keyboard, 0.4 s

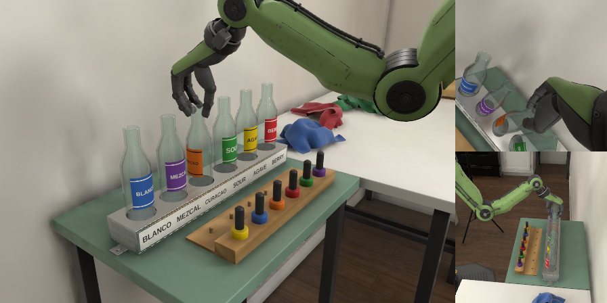R -63 212 726, 7 99 15, -90 0 44, 19, tips 16 28 124, 21 62 125, 4 62 126, -13 56 122. Base. Camera 1237, 0 38 92, 100 1 0

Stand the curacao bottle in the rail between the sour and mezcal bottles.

> d1 f1 s2 i16 q23 l4 x15
